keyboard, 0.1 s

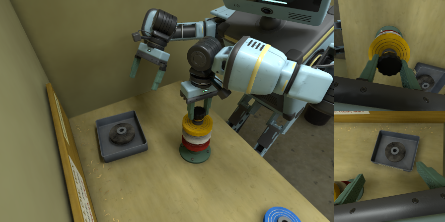R -99 446 646, -39 82 -42, -72 1 69, 110. L 87 477 502, -1 100 0, -92 -1 -39, 44. Camera 675, -2 68 73, 100 3 0

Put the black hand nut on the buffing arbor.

L> e12 x10
